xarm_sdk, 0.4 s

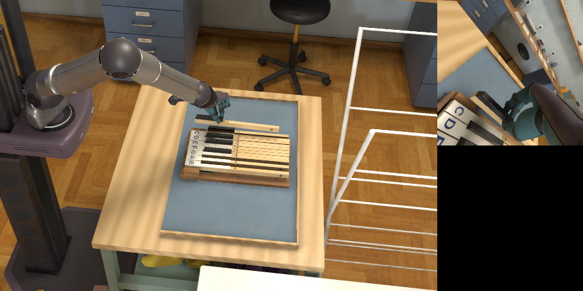R 550 204 119, 30 0 -95, 4 100 2, 5, tips 15 37 124, 25 57 125, 5 57 125, -10 42 56, -22 41 51. Base. Camera 685 -1218 1456, -6 69 -72, 99 11 2
arm.set_servo_cartesian([549.5, 204.1, 118.8, 179.0, 17.4, 177.3])
arm.set_gripper_position(49)
arm.move_thumb(14.9, 36.5, 124.3)
arm.move_index(24.6, 56.8, 125.5)
arm.move_middle(5.4, 57.2, 125.1)
arm.move_ring(-10.5, 42.3, 55.9)
arm.move_little(-21.9, 41.4, 50.9)
base.move(0.0, 0.0, 0.0)

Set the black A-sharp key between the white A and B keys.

arm.set_servo_cartesian([578.6, 100.3, 114.6, 177.6, 18.1, 178.3])
arm.set_gripper_position(0)
arm.move_thumb(17.9, 60.4, 114.3)
arm.move_index(21.6, 44.3, 120.6)
arm.move_middle(5.4, 46.3, 120.2)
arm.move_ring(-10.7, 42.6, 55.6)
arm.move_little(-21.5, 41.4, 50.8)
